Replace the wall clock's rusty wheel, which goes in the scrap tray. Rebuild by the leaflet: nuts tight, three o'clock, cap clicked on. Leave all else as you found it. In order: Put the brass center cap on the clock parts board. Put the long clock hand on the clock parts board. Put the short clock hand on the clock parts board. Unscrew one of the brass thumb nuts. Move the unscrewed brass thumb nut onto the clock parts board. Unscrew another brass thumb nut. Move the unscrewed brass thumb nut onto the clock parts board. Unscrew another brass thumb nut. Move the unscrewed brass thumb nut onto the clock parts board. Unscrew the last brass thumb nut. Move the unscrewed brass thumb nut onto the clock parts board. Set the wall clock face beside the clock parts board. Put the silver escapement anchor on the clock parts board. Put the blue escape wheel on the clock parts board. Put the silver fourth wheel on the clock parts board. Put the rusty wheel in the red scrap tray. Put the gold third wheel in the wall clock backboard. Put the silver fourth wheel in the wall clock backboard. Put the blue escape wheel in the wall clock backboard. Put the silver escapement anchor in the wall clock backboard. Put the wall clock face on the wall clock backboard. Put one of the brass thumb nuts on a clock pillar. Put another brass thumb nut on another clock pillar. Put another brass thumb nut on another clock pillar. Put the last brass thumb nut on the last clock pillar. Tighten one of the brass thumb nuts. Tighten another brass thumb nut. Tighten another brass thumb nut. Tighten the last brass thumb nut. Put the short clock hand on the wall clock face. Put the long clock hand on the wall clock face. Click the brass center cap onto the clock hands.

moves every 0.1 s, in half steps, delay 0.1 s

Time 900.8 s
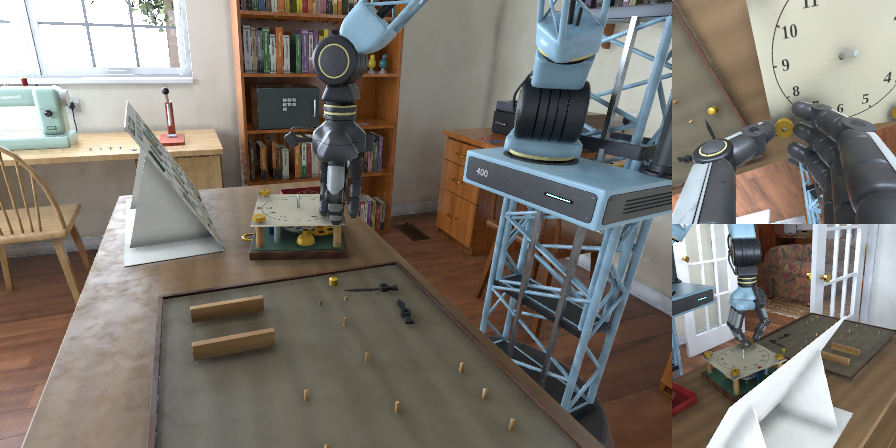C522 R502574449500600499522501598020t500478675i530517677m500522679r470516676e581428428

R496504500500592500500t500503499m500497499
R496504500500574500500t500499500m500501500e532516464
R498504500502546500500i500501500r500501500
R498504500502520500500t500499500m500501500
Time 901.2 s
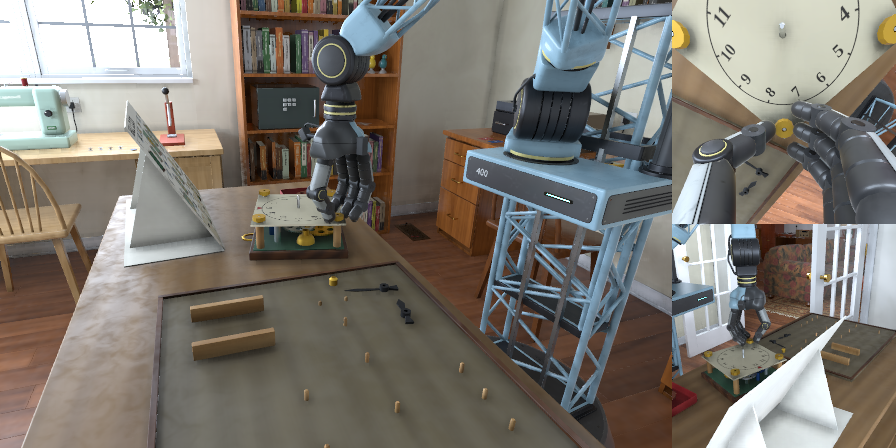C522 R502574449500600499573501568022t500477676i530517677m500523679r470516676e583435418

Rt500499500i500502500m500501500r500502500
Rt500498500i500503500m500502500r500503500
Rt500494500i500507501m500506500r500507501
Rt500491500i500509501m500508500r500510501
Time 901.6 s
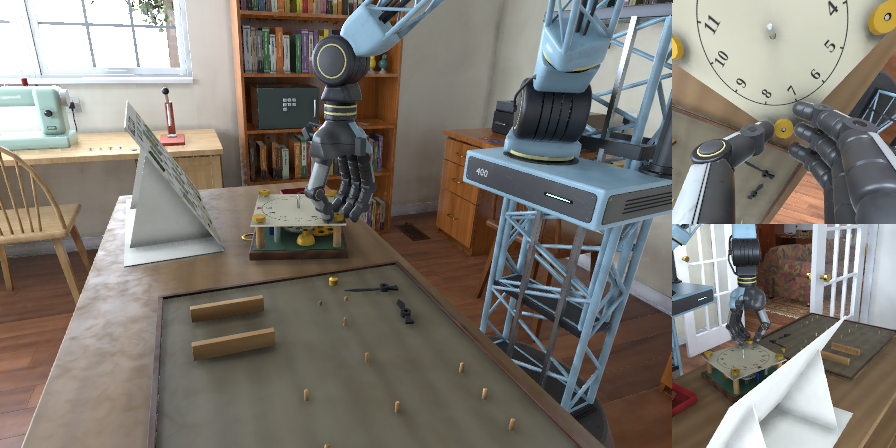C522 R502574449500600500576501565025t500475676i530519677m500523679r470518676e584436415

Rt500493500i500508501m500508499r500509501
Rt500497500m500504499
R496502500500494500500m500500499
R496500500500478500500
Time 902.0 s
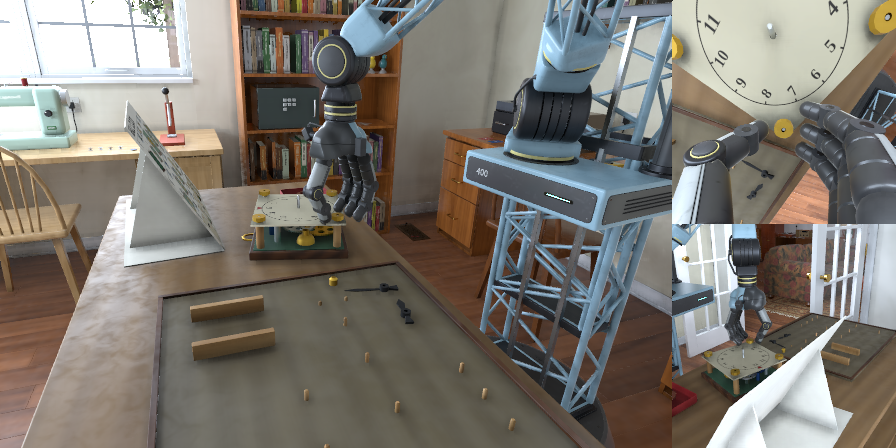C522 R502574449500600500576500565039t500468676i530528678m500531678r470528678e584436415

R496496500500454500500i500501500m500498500r500501500
R498496500500424498500
R498498500500402498500
R498500500500394500500
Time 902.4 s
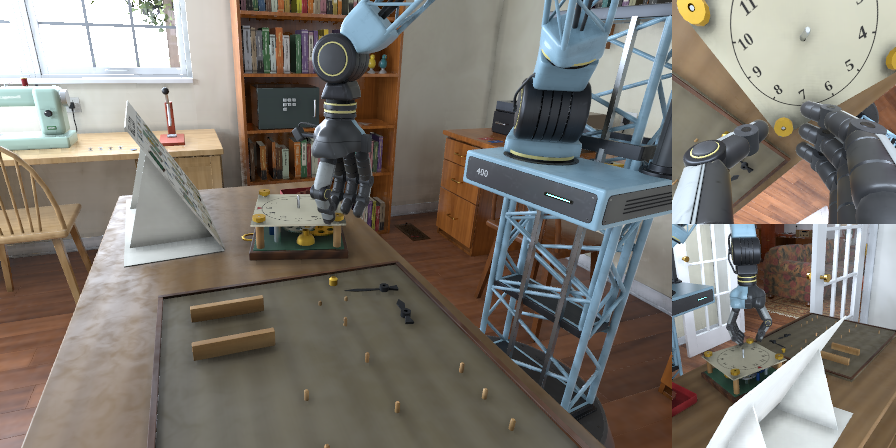C522 R502573449500600500545500589037t500468676i530529678m500529678r470529678e583432421

R498500498500392500500
R498502498500392500500
R496504500500392500500e508460573
R496502500500392500500
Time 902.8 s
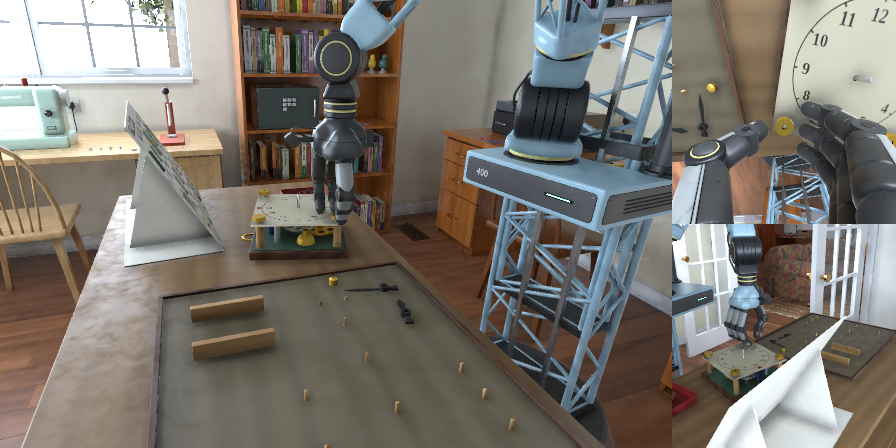C522 R502573449500600500471500596037t500468676i530529678m500529678r470529678e580425434

R498502500500394500500
R496502500500396500500
R498502500500398500500
R498502498500398500500
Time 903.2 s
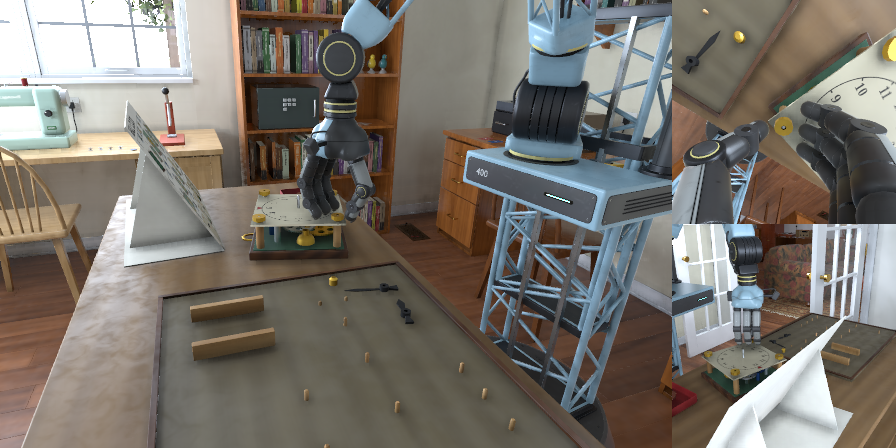C522 R502573449500600500414500551037t500468676i530529678m500529678r470529678e577421444

R498502500500396500500e511474555
R496504500500396498500
R496502500500398498500
R498502500500400500500
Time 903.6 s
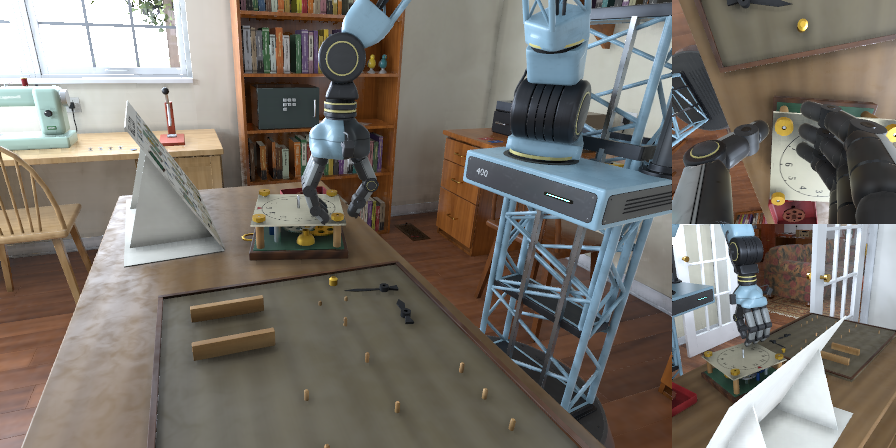C522 R502573449500600500402500481037t500468676i530529678m500529678r470529678e575419452

R498502500500400500500
R498504500500402500500
R496502500500402500500
R498502500500402500500e518484541
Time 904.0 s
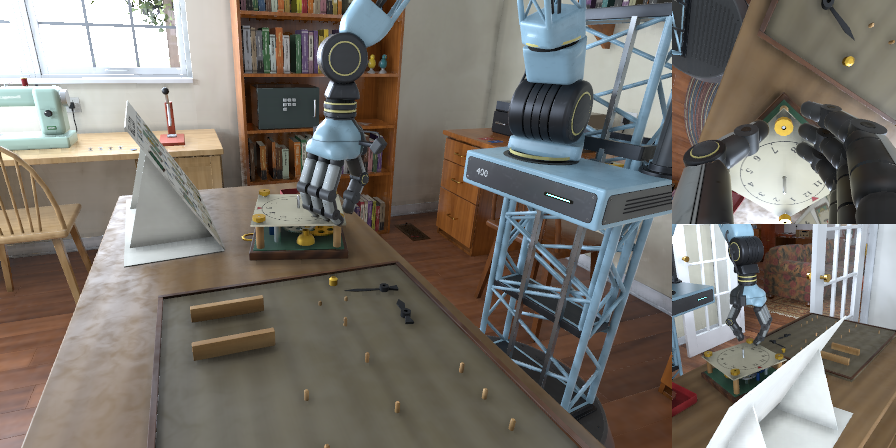C522 R502573449499600500437500422037t500468676i530529678m500529678r470529678e572418459

R498502500500400500500
R498504498500400498500
R498504500500402498500
R498502500500402500500
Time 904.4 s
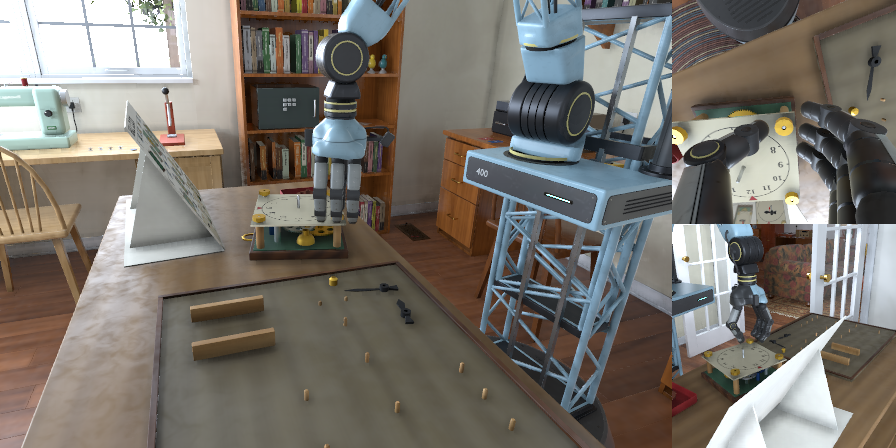C522 R502572449500600500502500400037t500468676i530529678m500529678r470529678e571417465

R498502498500400500500
R496502500500400500500
R496504500500402500500e516486531
R496506500500402500500
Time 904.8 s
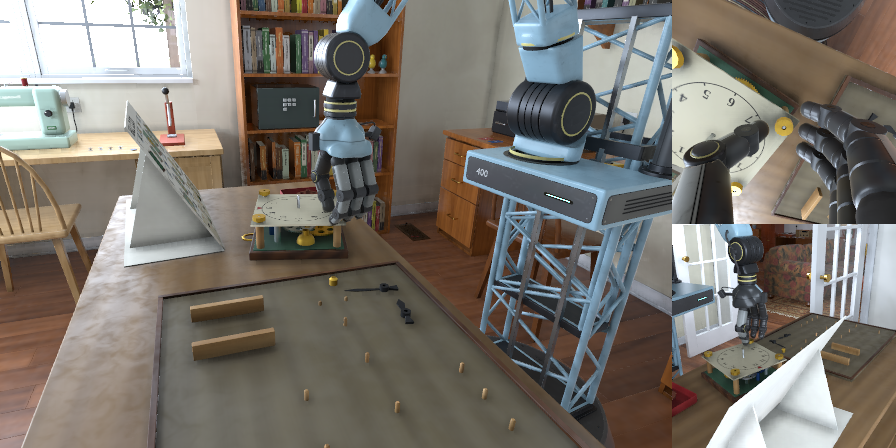C522 R502572449500600500566500425037t500468676i530529678m500529678r470529678e569417470

R498506498500404500500t500503500i500497500m500498500r500498500
R498508500500410500500t500506500i500494500m500494500r500495500
R498508500500424500500t500509500i500490500m500491500r500491500
R498508500500446500500t500505500i500495500m500496500r500491500
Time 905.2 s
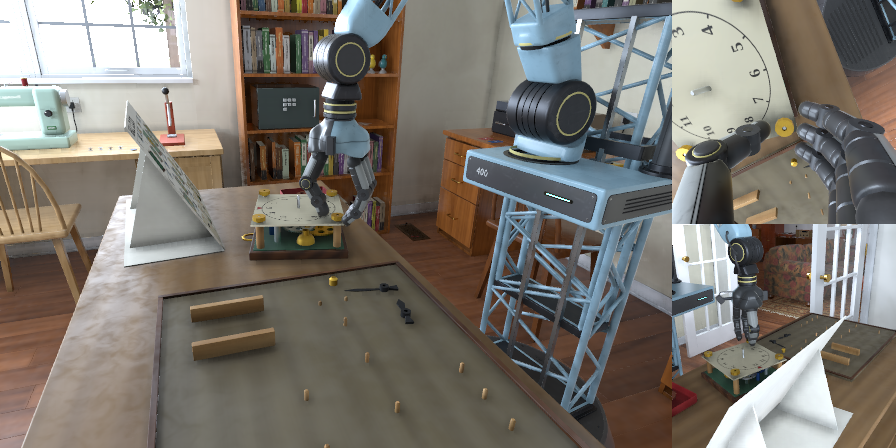C522 R502573450499600500598501480030t500472676i530525678m500526678r470526678e566416474

R498506500500468500500t500505500i500495500m500495500r500496500
R498504498500486500500t500501500i500499500m500499500r500501500
Rt500503499i500498500m500498500r500501500
Rt500506498i500498499m500497499r500499499
